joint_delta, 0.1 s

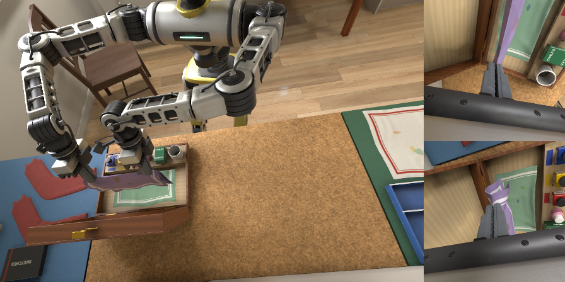R joints 106 49 -109 90 -87 66 -68, 552 -256 197, 30 9 -95, -91 -29 -31, 2. L joints 98 -4 -96 73 81 -87 5, 493 -75 201, 30 8 -95, -91 -29 -31, 2. Torso joints 404. Base. Camera 655 267 793, -43 -25 -87, -24 96 -16

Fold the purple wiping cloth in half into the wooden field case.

R494492500488499496497498 L496500498491497504492498 B500500500
